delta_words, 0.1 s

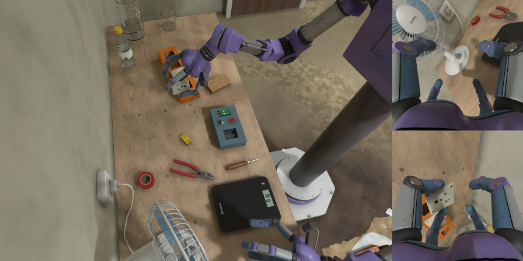R -87 807 691, -68 73 -12, -63 -49 61, 83, tips 0 -54 179, 50 0 178, 0 49 178, -55 2 179. L 159 816 72, -94 26 23, 24 1 97, 137, tips 0 79 179, 78 0 179, 0 -78 179, -78 0 179. Camera 947, 0 86 50, 100 0 0

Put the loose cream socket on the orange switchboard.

R right 29 down 9 away 24 ccw 2 tipright 1 close 4t500504500i500500500m500500500r506496499 L right 0 tipaway 0 open 1t500500500i500500500m500500500r500500500
